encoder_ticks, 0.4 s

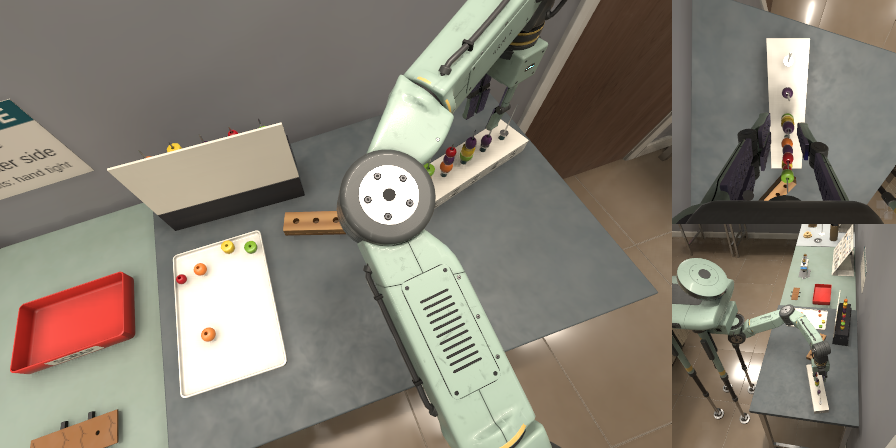R joints -13 112 84 72 -110 -102 15, 751 -252 1016, 1 0 -100, -97 -23 0, 34. Torso joints 617. Base. Camera 382 125 1486, 48 -8 -88, -34 -94 -10
1896,3327,3007,2869,799,893,2214,34,617,0,0,2048

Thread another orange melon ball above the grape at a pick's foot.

1736,3343,2956,2958,771,874,2267,34,618,0,0,2048
